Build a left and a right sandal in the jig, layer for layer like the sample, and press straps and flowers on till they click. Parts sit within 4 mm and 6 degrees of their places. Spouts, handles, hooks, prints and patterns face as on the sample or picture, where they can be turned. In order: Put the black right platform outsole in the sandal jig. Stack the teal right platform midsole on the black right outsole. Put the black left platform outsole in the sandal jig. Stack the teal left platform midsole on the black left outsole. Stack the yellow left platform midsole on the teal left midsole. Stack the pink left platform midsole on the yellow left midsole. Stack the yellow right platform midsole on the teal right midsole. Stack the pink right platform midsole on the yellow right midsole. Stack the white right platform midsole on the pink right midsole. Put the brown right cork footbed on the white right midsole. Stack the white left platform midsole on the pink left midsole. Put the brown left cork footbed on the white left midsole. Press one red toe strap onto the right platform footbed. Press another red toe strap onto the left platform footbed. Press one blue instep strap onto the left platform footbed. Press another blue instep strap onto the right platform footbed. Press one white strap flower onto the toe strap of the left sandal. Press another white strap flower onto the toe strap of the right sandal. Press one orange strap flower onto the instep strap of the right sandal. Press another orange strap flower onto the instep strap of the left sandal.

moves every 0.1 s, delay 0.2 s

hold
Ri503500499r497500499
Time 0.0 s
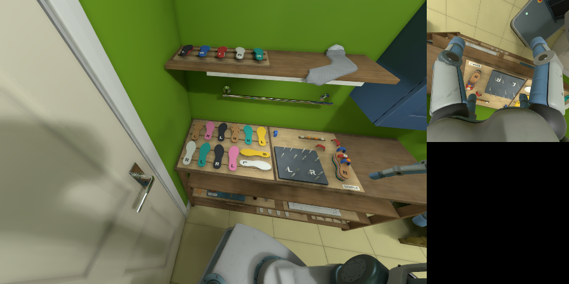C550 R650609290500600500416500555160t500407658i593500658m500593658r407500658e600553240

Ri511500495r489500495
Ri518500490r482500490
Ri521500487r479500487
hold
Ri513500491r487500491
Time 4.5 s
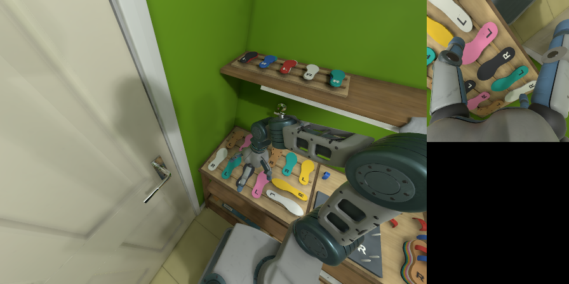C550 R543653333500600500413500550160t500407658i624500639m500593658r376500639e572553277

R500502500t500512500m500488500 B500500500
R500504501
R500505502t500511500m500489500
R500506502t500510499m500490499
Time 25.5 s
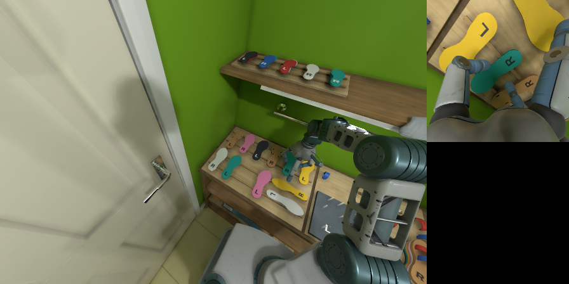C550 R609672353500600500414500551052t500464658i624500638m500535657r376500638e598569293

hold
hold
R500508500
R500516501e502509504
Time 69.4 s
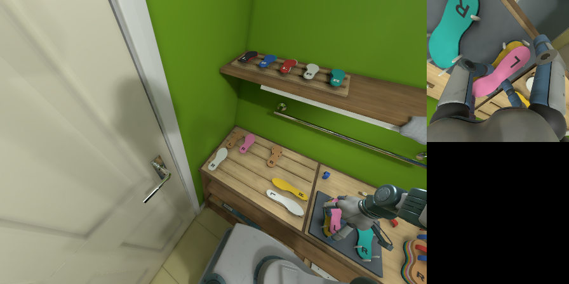C550 R629670285504600506420500561028t500476656i598500655m500523656r403500656e600554238

R500506500t500507497m500490495
R500503500t500502499m500496499
Rt500499500m500501500
Rt500497500m500503500
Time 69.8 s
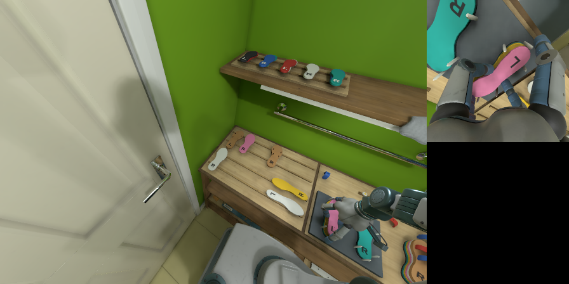C550 R629673285504600506420500561028t500476656i598500655m500523656r403500656e601554240

R500500500t500495500m500505500
Rt500489500i512500494m500512500r488500493
Rt500490501i518500489m500511501r485500492
Ri515500491r481500488
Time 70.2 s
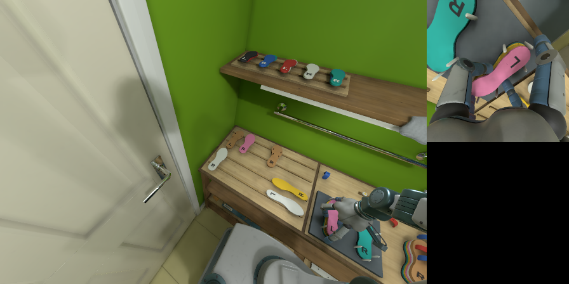C550 R629673285504600506420500561037t500472656i598500655m500527656r402500655e601554240

Ri514500490r485500490
Ri509500493r489500492
Ri508500494r492500494
Ri506500495r495500496
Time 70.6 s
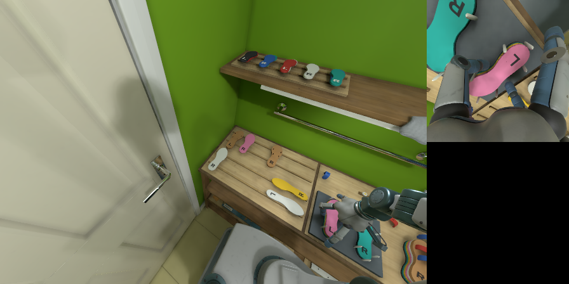C550 R629673285504600506420500561055t500463657i616500644m500537657r383500644e601554240

hold
hold
R500486500t500501500m500499500
R499473501500498500500t500505499i498500502m500493498r501500501
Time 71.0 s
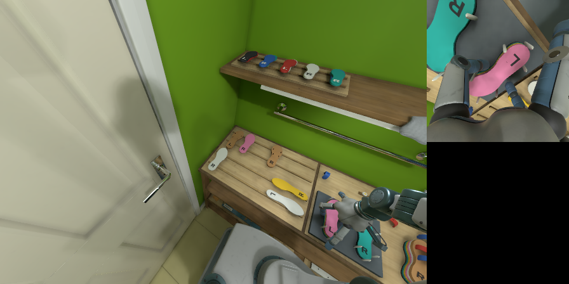C550 R629673285504600506420500561055t500463657i623500639m500537657r377500639e601554240

R494472507499490500500t500501500i501500500m500499500r499500499
R489480515497480500500t500505499i498500502m500493498r501500501
R485490523496471501500t500501501i501500499m500500502r499500499
R481498526496466502500t500503499i499500500m500496499r501500500
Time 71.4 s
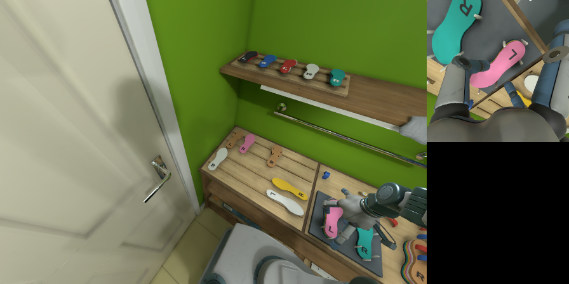C550 R627664287504600505415500552049t500466657i623500639m500534656r377500639e597553236

R480503526496464502500t500498500i501500499m500503501r499500499
R480505526496464502500t500500501i501500499m500501501
R480506526497464503500t500499501e505507527
R481507527498464503500e504508527
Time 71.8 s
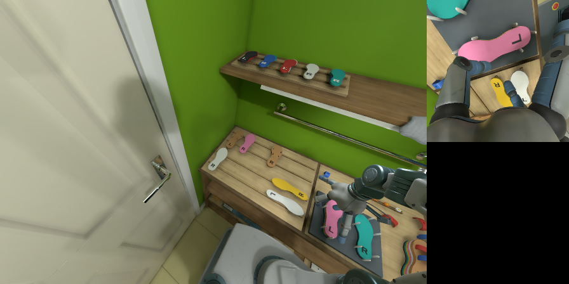C550 R619663297500600500400500504046t500467656i623500639m500532656r377500639e598554246

R481508526498465504500e502508529
R480509527498465504500
R480509527498465505500
R481508525499466505500
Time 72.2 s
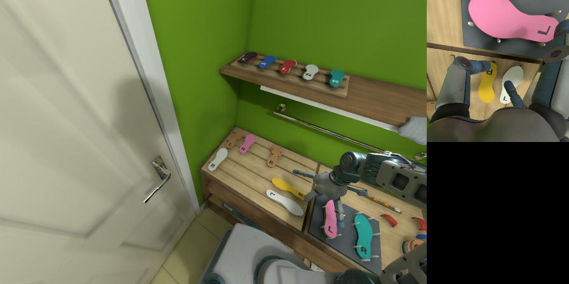C550 R611667309496600495412494453047t500467657i624500638m500533658r376500638e599558258

R485507521499472505500
R489505514500480503500
R494502507500489502500
R498501503
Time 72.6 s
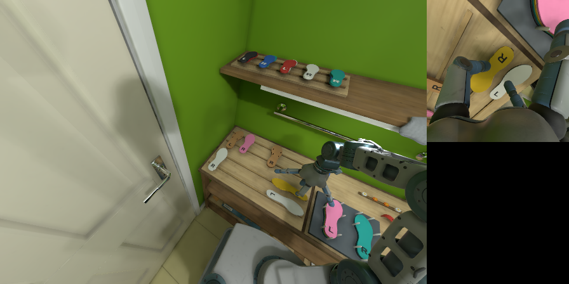C550 R603670318493599490443487419047t500467657i624500638m500533658r376500638e599561269

hold
R500500500
hold
hold
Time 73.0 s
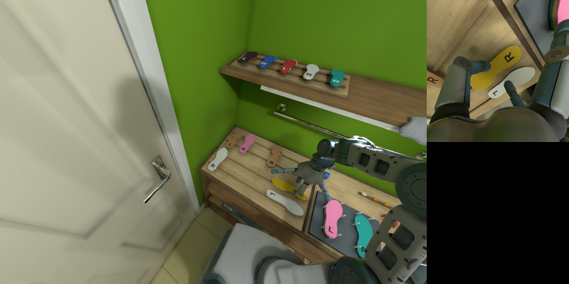C550 R602670319492599489448487416047t500467657i624500638m500533658r376500638e599562270

hold
R500507499
R499515498501501500500
R499519499
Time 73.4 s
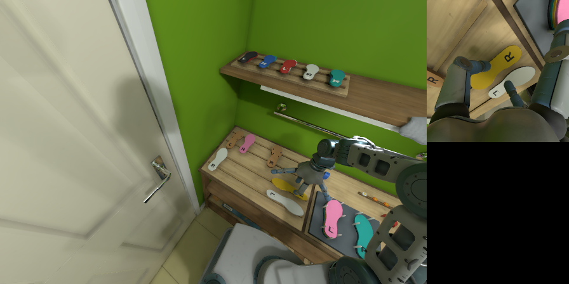C550 R602671319493599489448487416047t500467657i624500638m500533658r376500638e599562271

R500518500
R500514500
R500509500
R500504500500500499500
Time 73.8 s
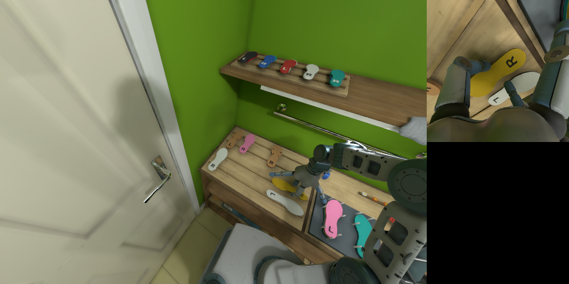C550 R602679319492599490447487416047t500467657i624500638m500533658r376500638e599564274

hold
hold
Rt500506500m500494500
Rt500502500m500496499
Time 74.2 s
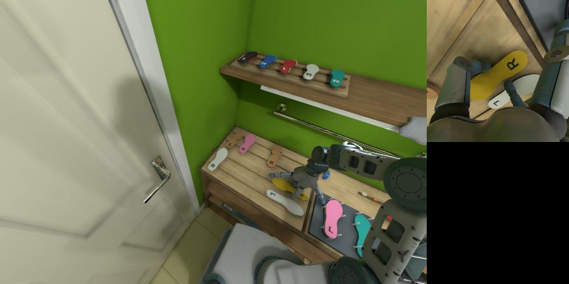C550 R602680319493599490447488416047t500467657i624500638m500533658r376500638e599565275

Rt500508497i497500503m500486495r504500503
Rt500505500i501500500m500495500r501500500
Rt500504501r499500499
Rt500501500i500500499m500497499r499500499
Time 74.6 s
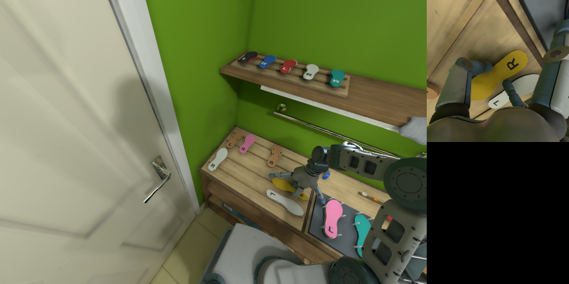C550 R602680319493599490447488416032t500473656i623500639m500525656r378500640e599565275

Ri498500501r501500501
Rt500505498i496500503m500492497r503500503
Ri497500503r503500503
Rr504500503
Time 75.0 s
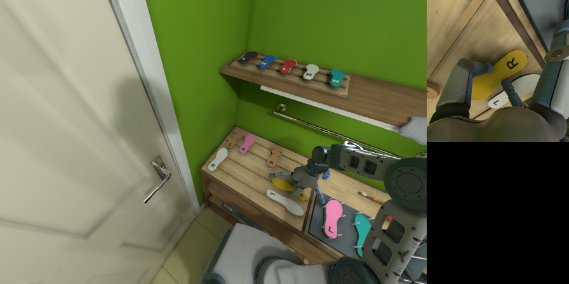C550 R602680319493599490447488416030t500475656i622500640m500524656r378500639e599565275

Ri497500503r505500504
Ri496500503
Ri496500503m500495499r503500503
Rt500504499i496500503m500494498r503500502
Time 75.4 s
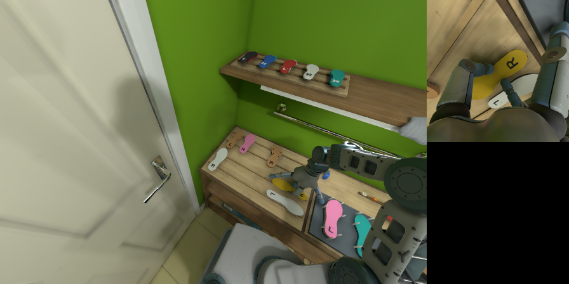C550 R602680319493599490447488416026t500476656i618500643m500521655r382500643e599565275

R500499500t500505498i497500502m500493497r503500503
R500498500i497500503m500492497
R500495499t500506497i497500502m500492496r503500502
R500491500i496500502m500491496r500500499
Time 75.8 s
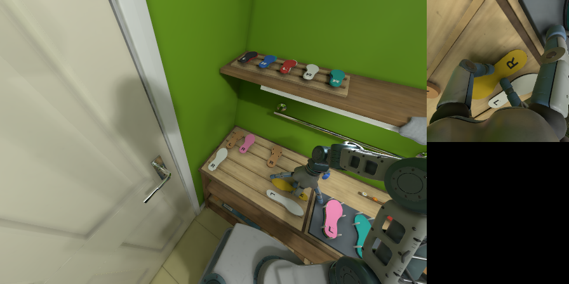C550 R602679319493599490447488416022t500478656i614500646m500519655r385500646e599564274

R500487500t500506497i499500501m500490495r499500499
R500483500t500507497i496500502m500489495r503500502
R500484500i496500502m500488494r506500504
R500487500t500508496i497500502m500487493
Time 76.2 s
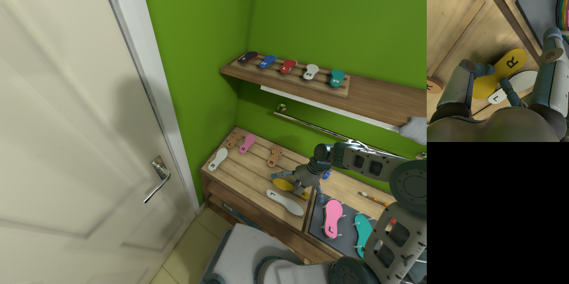C550 R602674319493599490447488416021t500479655i612500648m500518655r386500646e599562271

R500493501t500509496i496500502m500487493r505500503
R500497500i496500502m500486492r505500503
Rt500510495i495500503m500485491r505500503
Rt500510495i496500503m500484491r505500503
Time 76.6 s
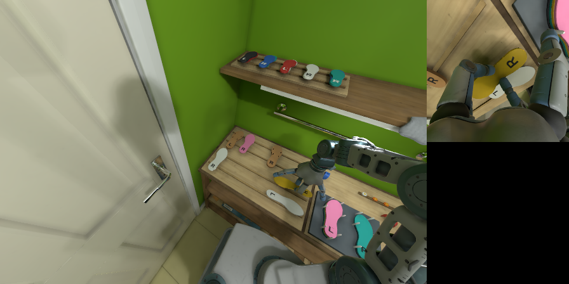C550 R602670319493599490447488416019t500479655i606500651m500517654r393500651e598561270

Rt500511495i496500502m500483491r505500503
Rt500511494i496500502m500482490r504500502
Rt500512494m500482489r504500502
Ri497500501
